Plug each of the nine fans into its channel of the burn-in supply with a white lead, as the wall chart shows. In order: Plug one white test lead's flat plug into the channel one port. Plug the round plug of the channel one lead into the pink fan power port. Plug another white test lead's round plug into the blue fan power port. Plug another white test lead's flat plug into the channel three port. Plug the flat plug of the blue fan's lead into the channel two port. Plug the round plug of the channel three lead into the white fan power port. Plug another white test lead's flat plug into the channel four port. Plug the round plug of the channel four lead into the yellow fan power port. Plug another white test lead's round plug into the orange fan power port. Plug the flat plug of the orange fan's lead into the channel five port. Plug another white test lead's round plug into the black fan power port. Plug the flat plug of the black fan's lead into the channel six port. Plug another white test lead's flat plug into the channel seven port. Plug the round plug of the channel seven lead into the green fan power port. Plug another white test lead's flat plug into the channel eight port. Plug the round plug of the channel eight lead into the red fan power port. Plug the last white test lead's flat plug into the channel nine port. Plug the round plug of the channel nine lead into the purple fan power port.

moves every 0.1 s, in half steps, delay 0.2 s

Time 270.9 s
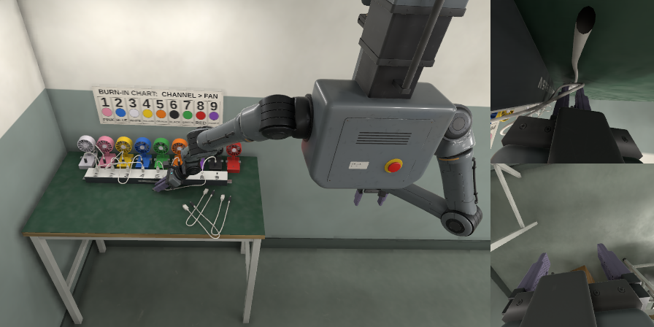C540 R646759506500600500600500505094e685701436 L414784544423563497504500400015e473680493

hold
L503492480501500496500
L506480462502498489500
L501472461503492484500e449462463
L504470475506484481500
L509470488507478478500
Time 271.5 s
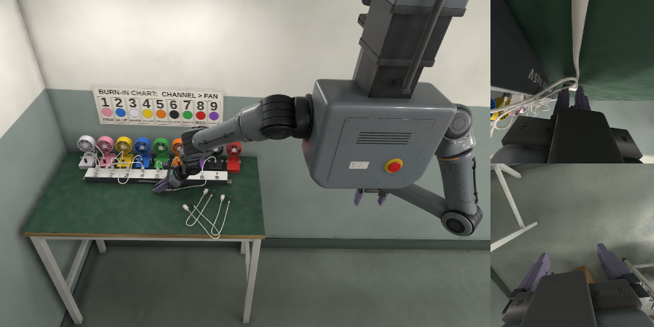C540 R646759506500600500600500505094e685701436 L415782540425566497504500400015e467677488

L509472488505474479500
L507476489505472479500
L507478491505474479500
L508480493506474481500
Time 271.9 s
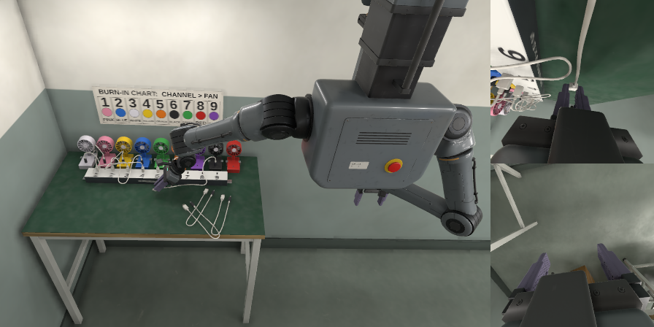C540 R646759506500600500600500505094e685701436 L417776535437577490520503402015e461671484

L509482495508474480500
L509484497507474478500
L509486497505476479500
L510488499506476481500
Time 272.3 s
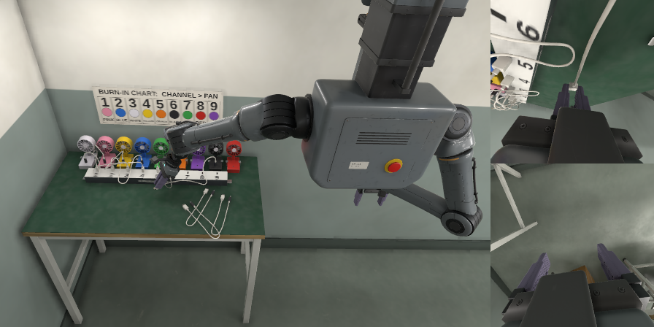C540 R646759506500600500600500505094e685701436 L419771534452586483540504408015e459669483

L511490500509474484500
L509492501513474489500
L509494501516472492500
L510494503517472494500
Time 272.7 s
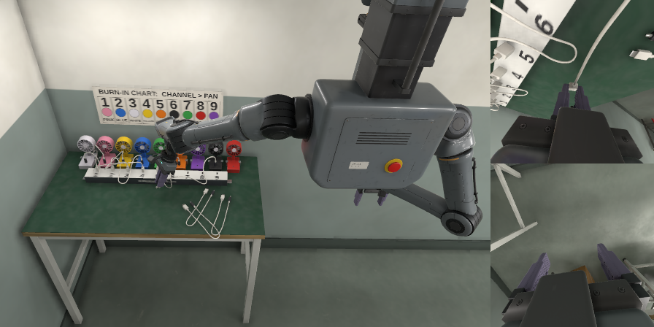C540 R646759506500600500600500505094e685701436 L421769533467593481555502416015e459668484

L510494505518474496500
L512494504518474496500
L512494504518472496500
L513494506518472496500
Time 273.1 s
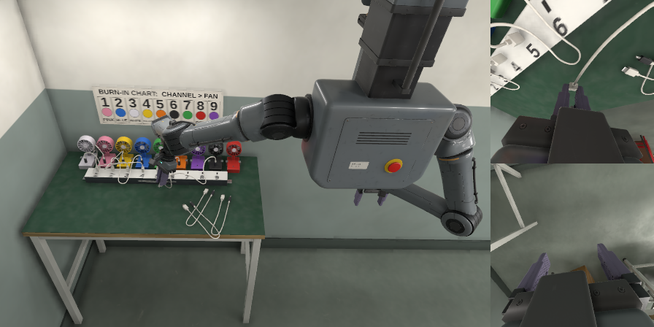C540 R646759506500600500600500505094e685701436 L423767534477596488573509432015e457667479

L513494508518474496500
L513496508518474496500
L513496508518472496500
L513494508517472494500
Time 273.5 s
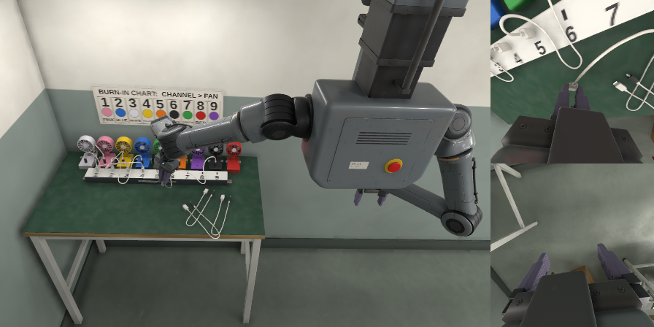C540 R646759506500600500600500505094e685701436 L426766535481598497586515451015e454666473

L513494508517474494500
L512494509518474496500
L513496508518472496500
L514496510518472496500
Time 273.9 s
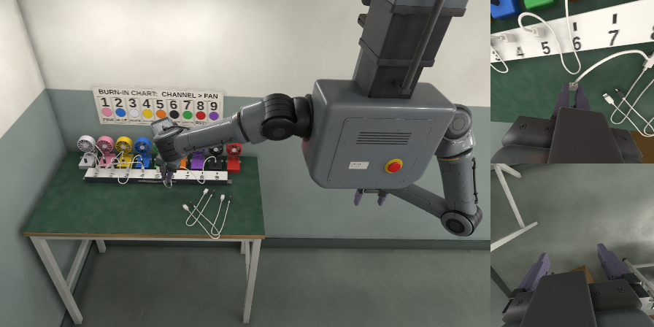C540 R646759506500600500600500505094e685701436 L429765537484599506595517473015e452664468

L514496510518474496500
L512496511518474496500
L512496511518472496500
L512496511520472495500
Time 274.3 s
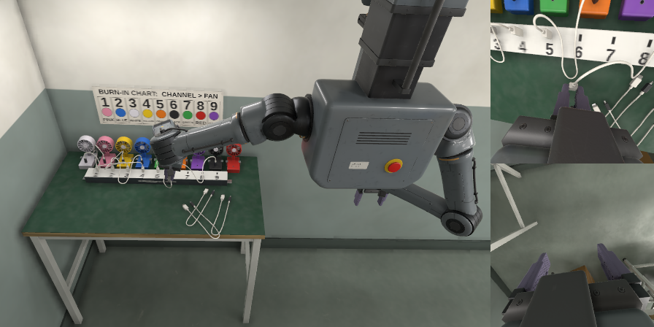C540 R646759506500600500600500505094e685701436 L432764539485598516599516496015e451663462

L512496511520474495500
L512498511518474496500
L510498511518474496500
L510498511518472496500
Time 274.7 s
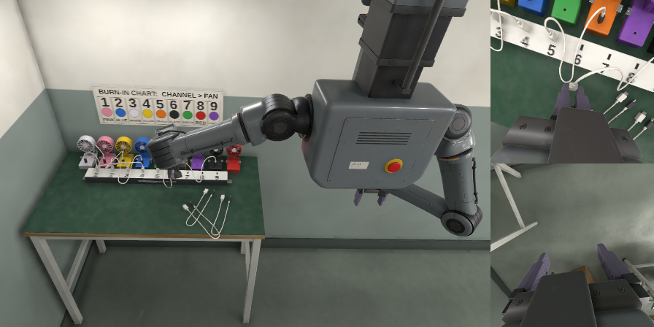C540 R646759506500600500600500505094e685701436 L435763542484595527597511519015e450662457

L508498512518472496500e500500487
L508498512516472497500e503504490
L504498511513472500500
L506500511510472503500
